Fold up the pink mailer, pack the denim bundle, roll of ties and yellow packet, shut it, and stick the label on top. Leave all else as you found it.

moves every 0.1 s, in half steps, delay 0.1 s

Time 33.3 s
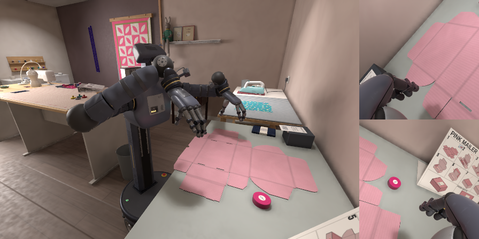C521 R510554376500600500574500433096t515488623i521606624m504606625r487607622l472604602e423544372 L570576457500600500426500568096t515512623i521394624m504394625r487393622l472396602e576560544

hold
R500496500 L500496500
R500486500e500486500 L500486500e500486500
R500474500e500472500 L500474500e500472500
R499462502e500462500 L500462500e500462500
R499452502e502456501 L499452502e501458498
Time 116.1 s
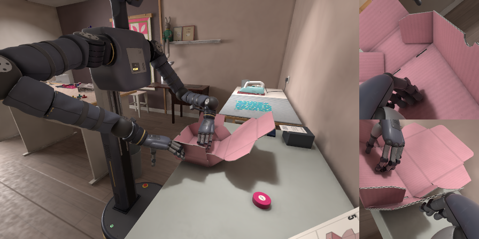C521 R489593387529595504595470513096t515488623i521603625m504606625r488607621l472604602e409508331 L530606434500600499537500593063t515490624i521413625m504411625r487410621l472409608e506560525

R508500545501534485500i500504499m500500501
R509500541499536491500i501505498
R510502539498536495500i501505498
R512502538497536497500
R511502536499536497500
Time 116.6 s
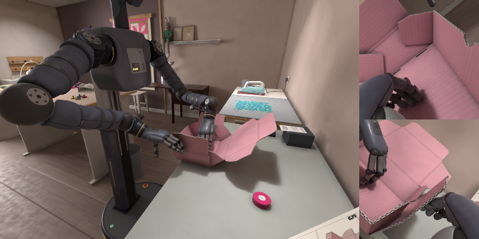C521 R490592397538592494591462485096t515488623i521607624m504606626r488607621l472604602e418521335 L530606434500600499537500593063t515490624i521413625m504411625r487410621l472409608e506560525

R512502534498536499500i501501500e559574544
R512502532496536499500e559574550
R515504529496536501500i501499501e554572557
R517504525496536501500i501498501
R523502521497536501500i500498501e531564564
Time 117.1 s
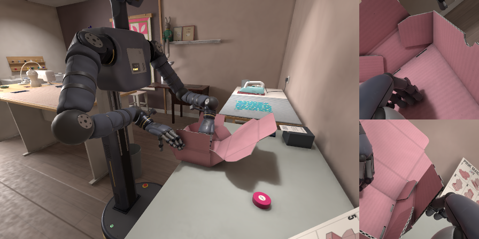C521 R492591405536591481580459455096t515488623i521608623m504606626r488607621l472604602e432541347 L530606434500600499537500593063t515490624i521413625m504411625r487410621l472409608e506560525

R528500516497534501500e519558562
R533500503499522504500e504540544
R539498492i500499500e495520520
R539496486499502502500
R539494486
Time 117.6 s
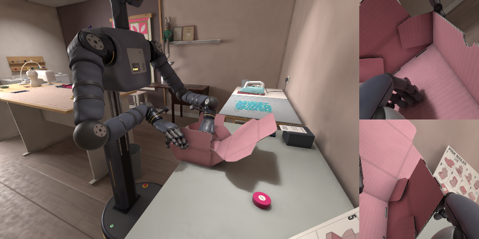C521 R498590406531591474569459440096t515488623i521605624m504606626r488607621l472604602e435553359 L530606434501600499537500593063t515489624i521413625m504411625r487410621l472409608e506560525

R541494487501500503500
R540496488499496502500
R534496495497486497500
R526496505496476494500
R519496511496468494500
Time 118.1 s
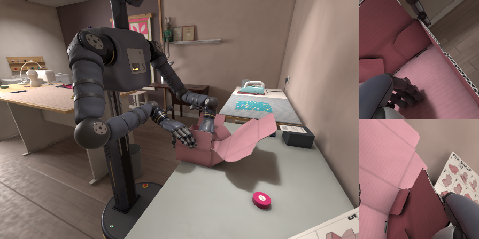C521 R506588404534591475573458445096t514487622i521605624m504606626r488607621l472604602e437551357 L530606434500600499537500593063t515490624i521413625m504411625r487410621l472409608e506560525

R516498514498464495500t503502501e496468469
R518500517499464502500t503503501
R519504519503466510500t503504501i502501500
R521506520509468518500t503505502
R520508515509472522500t503506502
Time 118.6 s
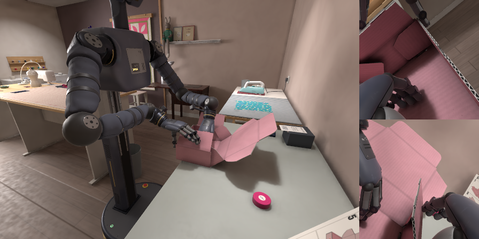C521 R509588408538591486586459470096t515485622i518606624m504606626r488607621l472604602e436544350 L530606434500600499537501593063t515490624i521413625m504411625r487410621l472409608e506560525

R518506510507482517500i504500500
Rt502506502i505499500
Rt501507502
Ri505498501
Rt501508502i505494502m500500499
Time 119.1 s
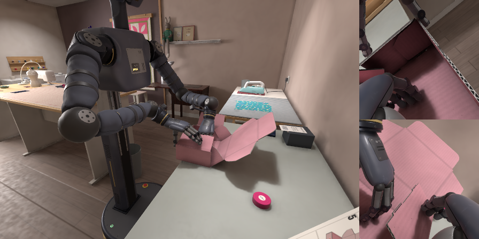C521 R510588409531595492592468477096t516485622i519608623m504606626r488607621l472604602e437539347 L530606434501600499537500593063t515490624i521413625m504411625r487410621l472409608e506560525

Ri505492503
Rt501508503i505491503
Rt500509502i504489503
Ri503489503 L502534511l501502501
R507506505t500510502i503488503 L502510511t500509501i500494501m500495501r500496501l500499500
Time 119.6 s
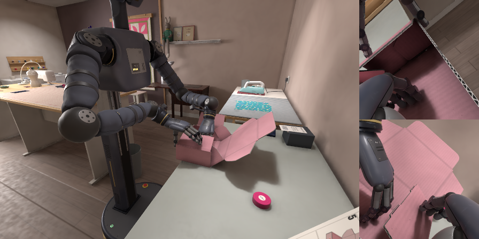C521 R510588409532595492592468477096t516487622i522604624m504606625r488607621l472604602e437539347 L530606434500600499537500593063t515490624i521413625m504411625r487410621l472409608e506560525

Ri502487504m500500501 L504480514t500517500i500487500m500489501r500489501l500492497
L505442510t500519499i500486500m500485501r500485500l499488495
Rt500505501 L504408506i500491499m500488500r500488499l500489495e517484506
Rt500503500i500489502 L503398510i500494499
Rt500502500i500490502 L505396510l500497498
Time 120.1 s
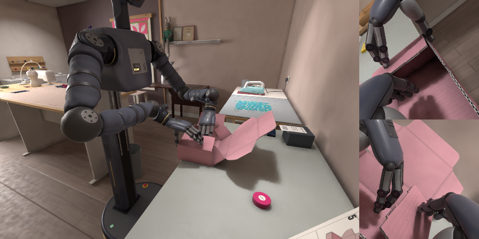C521 R511588410531595493592468478096t516491623i523601626m504606626r488607621l472604602e437539347 L531593437500600500537500593096t515511623i521397625m504395626r487394622l472397603e509559527

Ri499492501 L508396513
Ri499494501 L514402522497498501500i500499500
Ri499494501 L529430546490496503500
L545460571485494506500l500501501
Rt499503501i499493502 L556486589483492507500
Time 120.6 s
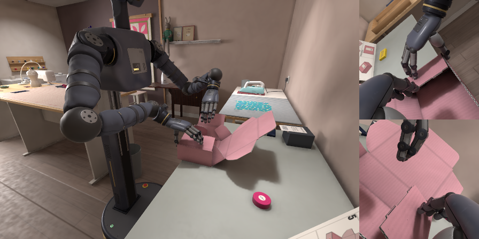C521 R511588410532595493592467478096t516490623i522599626m504606626r488607621l472604602e437539347 L536569444499600496535504593096t515512623i521394624m504394626r487393621l472395602e516552531

L560500595480490508500l499500500
Ri498492502 L561506593480490508500l500499500
Rt500502500i499493501 L559508592481490506500e469496559
Ri499494501 L559506592481490506500
Ri499495500 L560508591481490506500
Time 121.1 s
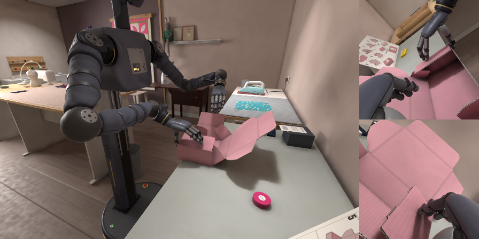C521 R511588410532595493592468478096t515490623i521599626m504606626r488607621l472604602e437539347 L551569469494597477526524594096t515512623i521394624m504394626r487393621l472396602e509549551

Rt500502501i499495501 L567510581481490506500
Rt500502501i500495501 L576514562481488506500
L586522521484484503500
Ri500494501 L591528481487484500500
Rt500501500 L593532458491484501500
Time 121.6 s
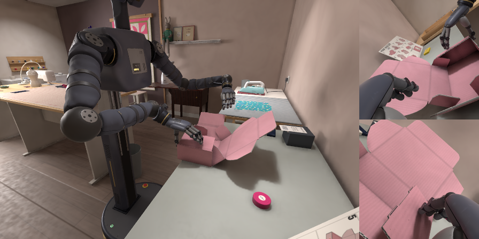C521 R511588410531595493592468478096t515491623i520600626m504606626r488607621l472604602e437539347 L571572483494591460514541590096t515512623i521394624m504394626r487393621l472395602e508548554

Ri500493502 L593532452491484501500
L591532451492482499500
L590530453492482499500
Ri500493501 L581528456492484499500
L574524458494486498500
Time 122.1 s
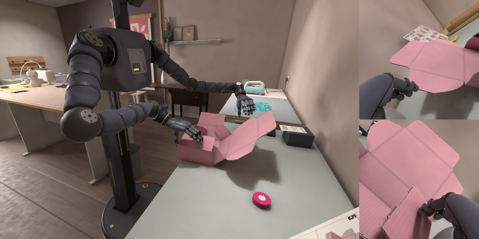C521 R511588410532595493592468478096t515491623i521599626m504606626r488607621l472604602e437539347 L595580471499587451500549587096t515512623i521394624m504394626r487393621l472395602e521546534

Ri500494501 L555520451496490499500
L529514436496492499500
L498510434
L470500447498500499500
L450490472496504499500
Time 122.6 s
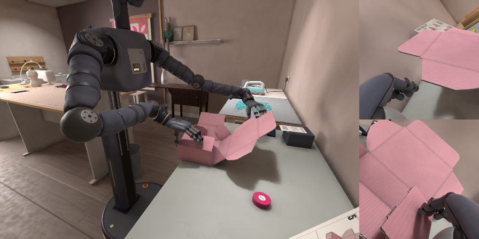C521 R511588410532595493592468478096t516490623i521599626m504606626r488607621l472604602e437539347 L603584456503585447494553585096t515512623i521394624m504394626r487393621l472395602e530538518

Ri500493501 L445486500496508501500
L445484519496510501500
L442486522496512501500e464528549
Ri500492502 L441490524496514501500i502502501
Rt502502500i500492502 L443492525496516501500
